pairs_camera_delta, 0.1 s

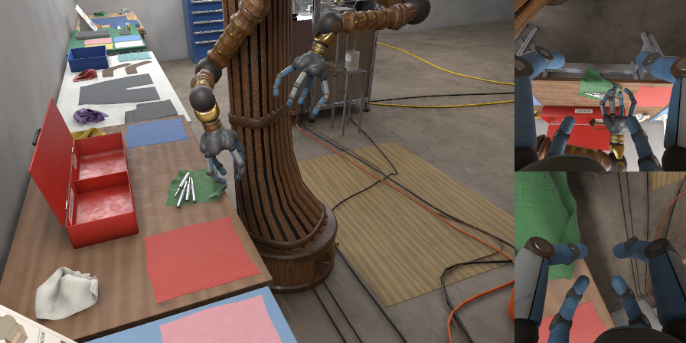R -92 6 1325, 28 82 50, 72 17 -68, 59, tips 0 -39 179, 39 0 179, 0 39 179, -39 0 179. L 142 -256 1388, -38 87 32, 87 45 -21, 139, tips 0 80 179, 79 0 179, 0 -79 179, -79 0 179. Base. Camera 1599, -3 -86 -51

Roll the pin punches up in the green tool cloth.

R: position x=-14 y=+12 z=-1 rotation rx=-0.3 ry=+2.8 rz=+1.5 grip=-3 thumb thumb_x=+0 thumb_y=+1 thumb_z=+0 index index_x=-2 index_y=+0 index_z=-1 middle middle_x=+0 middle_y=-2 middle_z=-1 ring ring_x=+2 ring_y=+0 ring_z=-1 | L: position x=+0 y=+0 z=+0 grip=+1 thumb thumb_x=+0 thumb_y=+0 thumb_z=+0 index index_x=+0 index_y=+0 index_z=+0 middle middle_x=+0 middle_y=+0 middle_z=+0 ring ring_x=+0 ring_y=+0 ring_z=+0 | base forward=+0 left=+0 turn_left=+0.0
